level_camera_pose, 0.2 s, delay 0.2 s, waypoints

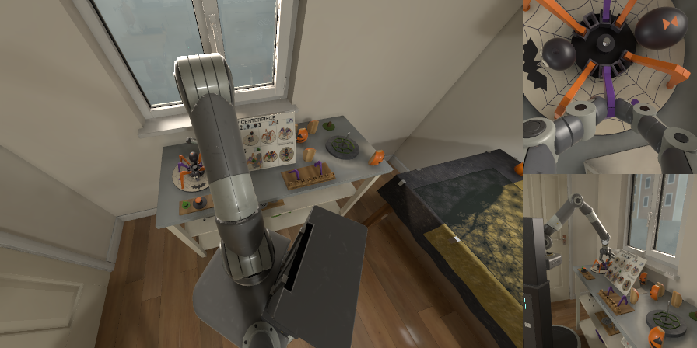R -301 719 641, -34 94 11, 0 -11 99, 1, tips 0 -13 175, 30 126 156, 0 11 178, -30 126 156. Base. Head -63 53. Camera 829, 0 80 60, 100 0 0
R425680410466594511500489599001t500500500i500500500m500500500r500500500 B500500500 E500500

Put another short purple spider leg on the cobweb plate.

R424680410467594512499487599000t500523488m500463477 B501500500
